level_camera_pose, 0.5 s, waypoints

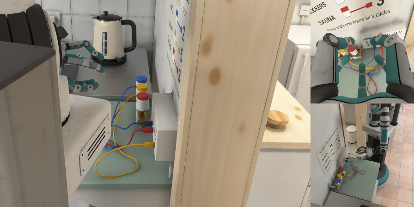R -147 362 865, 91 32 27, -23 92 -33, 65, tips 0 -40 147, 39 -12 147, 24 32 147, -24 32 147, -38 -13 147. Base. Camera 625, 3 46 89, 100 -6 0
R463590466591532527477592467065t500500500i500500500m500500500r500500500l500500500 B500500500

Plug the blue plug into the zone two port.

done
